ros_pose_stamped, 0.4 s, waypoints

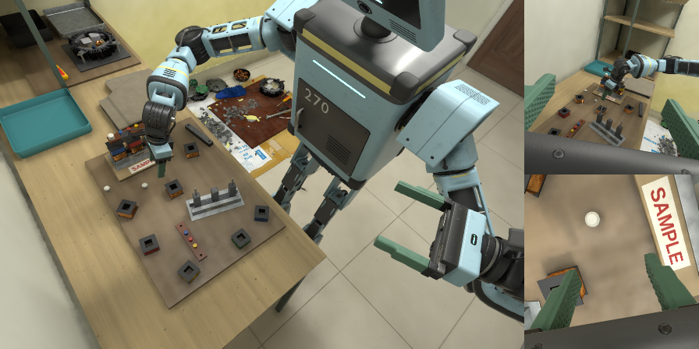R 506 -300 901, 20 -3 -98, -16 -99 -1, 66. L 343 313 1305, 33 -94 -7, -94 -33 -1, 110. Base. Camera 683 326 1709, -44 -40 -81, -76 64 10
right_pose: {position: {x: 0.5060, y: -0.2998, z: 0.9015}, orientation: {x: 0.991, y: -0.080, z: 0.103, w: 0.006}}
right_gripper: {position: 0.0664}
left_pose: {position: {x: 0.3427, y: 0.3126, z: 1.3055}, orientation: {x: 0.594, y: -0.426, z: 0.559, w: 0.391}}
left_gripper: {position: 0.1100}
base: {forward: 0.0000, left: 0.0000, turn_left: 0.000}

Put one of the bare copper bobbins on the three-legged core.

right_pose: {position: {x: 0.5002, y: -0.2603, z: 0.9171}, orientation: {x: 0.992, y: -0.079, z: 0.103, w: 0.005}}
left_pose: {position: {x: 0.3424, y: 0.3129, z: 1.3051}, orientation: {x: 0.590, y: -0.428, z: 0.564, w: 0.386}}
base: {forward: -0.0002, left: -0.0002, turn_left: 0.000}
